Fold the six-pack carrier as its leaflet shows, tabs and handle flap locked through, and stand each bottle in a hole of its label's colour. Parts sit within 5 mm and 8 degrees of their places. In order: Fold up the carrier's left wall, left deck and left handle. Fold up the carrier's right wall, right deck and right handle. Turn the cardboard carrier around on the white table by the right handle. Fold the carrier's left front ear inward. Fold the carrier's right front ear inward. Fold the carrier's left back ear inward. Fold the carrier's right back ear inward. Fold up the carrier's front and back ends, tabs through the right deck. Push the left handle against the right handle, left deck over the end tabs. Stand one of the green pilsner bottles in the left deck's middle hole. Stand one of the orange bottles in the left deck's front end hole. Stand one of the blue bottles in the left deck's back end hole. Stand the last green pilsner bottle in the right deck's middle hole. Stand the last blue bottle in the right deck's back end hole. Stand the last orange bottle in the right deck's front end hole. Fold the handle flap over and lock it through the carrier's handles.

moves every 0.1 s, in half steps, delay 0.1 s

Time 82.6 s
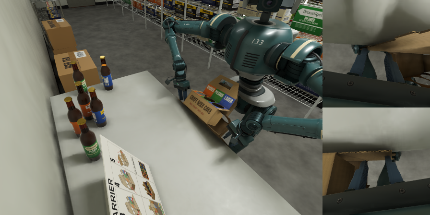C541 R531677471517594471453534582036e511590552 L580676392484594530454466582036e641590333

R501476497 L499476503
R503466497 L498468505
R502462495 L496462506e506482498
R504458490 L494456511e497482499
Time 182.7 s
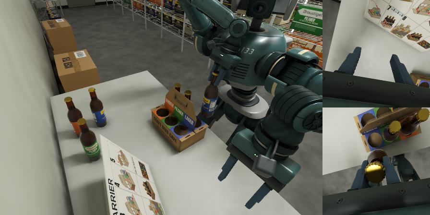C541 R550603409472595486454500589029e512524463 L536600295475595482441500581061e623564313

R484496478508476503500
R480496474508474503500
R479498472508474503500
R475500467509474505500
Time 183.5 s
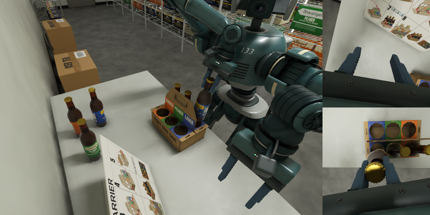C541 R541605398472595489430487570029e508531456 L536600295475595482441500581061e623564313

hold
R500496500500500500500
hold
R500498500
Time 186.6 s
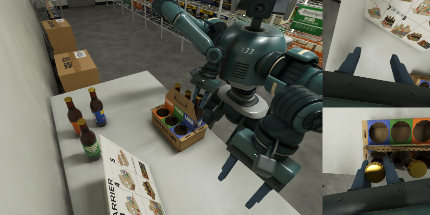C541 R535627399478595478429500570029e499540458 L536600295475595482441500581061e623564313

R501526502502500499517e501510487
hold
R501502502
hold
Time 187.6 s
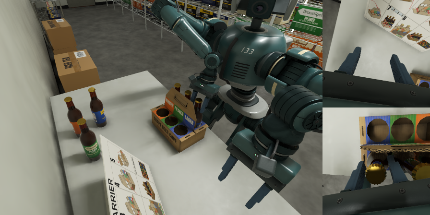C541 R535631399479595479428500570046e498542456 L536600295475595482441500581061e623564313

R475414493497502503500
R451434488494502507503
R424462480491502510500
R404486473489502511500
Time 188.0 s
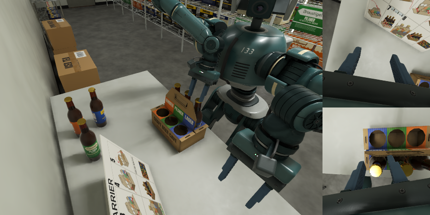C541 R529614398476594477429500570047e498537466 L536600295475595482441500581061e623564313

R395498473489502511500e481514532
R395500473488502512500
R396498470488502514500
R394498471488504514504
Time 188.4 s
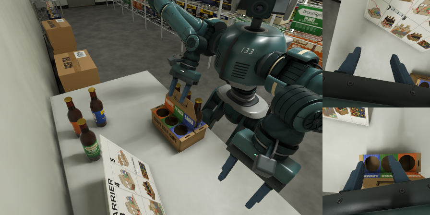C541 R507612392468590469430500571049e494540473 L536600295475595482441500581061e623563313

R394498471488504512500
R398498474488502512503e488518512
R397498472487502514500
R397498472487502514500
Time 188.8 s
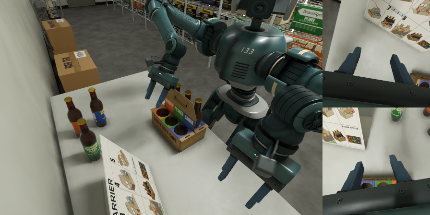C541 R484612386459584463432499573054e490545477 L536600295475595482441500581061e623563313

R397498472488502512500
R397498472488502512503e490524496
R397496472488504514500e493522488
R396494470487504514500e491526484
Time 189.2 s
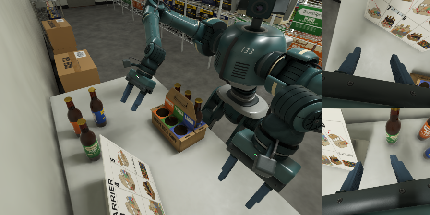C541 R461611380451576457433499574057e487551477 L536600295475595482441500581061e623564313

R399498471488502512500e490530482
R397498472488502512503e492534477
R396496470486502513500e494536470
R403496472488502512500
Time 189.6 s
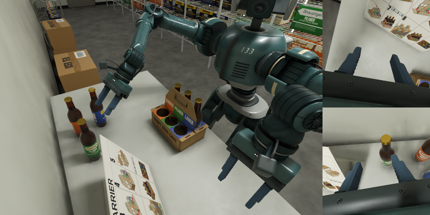C541 R438611375443567452435500576060e485557472 L536600295475595482441500581061e623564313

R443496483493502509500
R483498492
hold
R502500499
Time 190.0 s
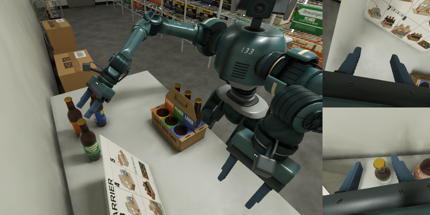C541 R424610371439561449436499577060e485562468 L536600295475595482441500581061e623564313

R499506498
R485534491
R476562484497500499495
R476568484
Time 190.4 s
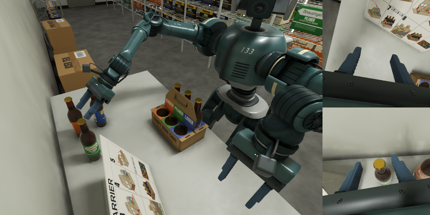C541 R423613370439560449436500577060e484564466 L536600296475595482441500581061e623564313

R479554487500500500491
R486544487
R488540488500500500470
R493524494
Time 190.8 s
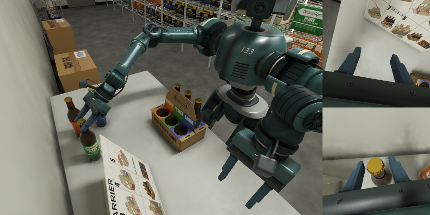C541 R418626367439560449436500577050e485574460 L536600295475595482441500581061e623564313

R497508499
hold
hold
hold
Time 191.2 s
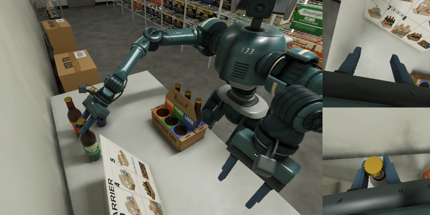C541 R417629366439560449436500577029e485576458 L536600295475595482441500581061e623564313

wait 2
R500496500
R500482500
R506466504
R522462517
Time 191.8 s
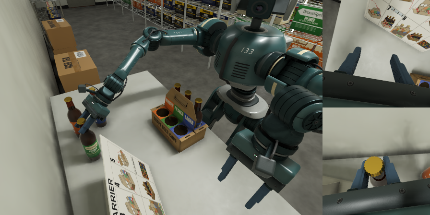C541 R417627366439561449436500577029e485576459 L536600295475595482441500581061e623564313

R541470535e490452548
R552484545
R557492547
R559498547
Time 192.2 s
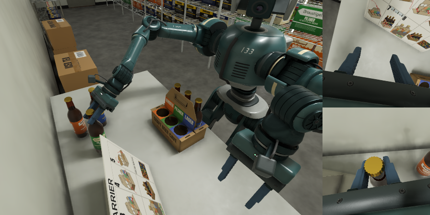C541 R427623374439561449436500577029e483567468 L536600295475595482441500581061e623564313

R556500544
R539514531
R520526517e497508512
R507528506
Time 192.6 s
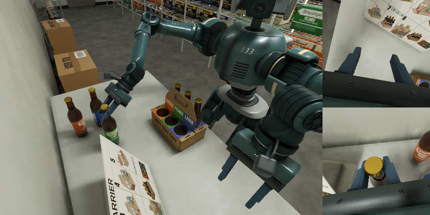C541 R437625382439560449436500577029e482566479 L536600295475595482441500581061e623564313

R503518501501500502510
R503508501501500502506
R503502501
hold
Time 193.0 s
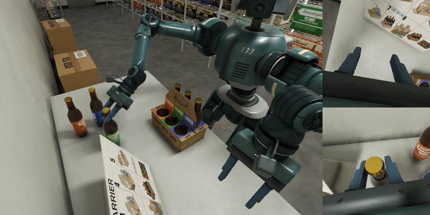C541 R437628382438560449436500577035e481568479 L536600295475595482441500581061e623563313

hold
hold
R500502500503500497505
R502506504514500483500e502494490
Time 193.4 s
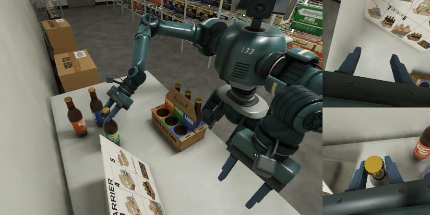C541 R437629382439560449436500577036e481568479 L536600295475595482441500581061e623564313

R505508507527500467505
R507508506533500460500
R509508505535500459505
R511508506535500459500
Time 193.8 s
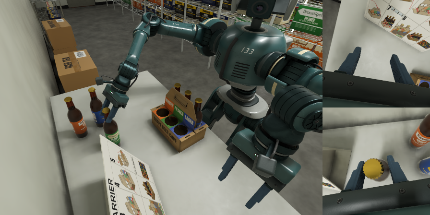C541 R438630384456582464436500577049e482565474 L536600295475595482441500581061e623564313

R512506508531498461500
R510504504520498474500
hold
hold
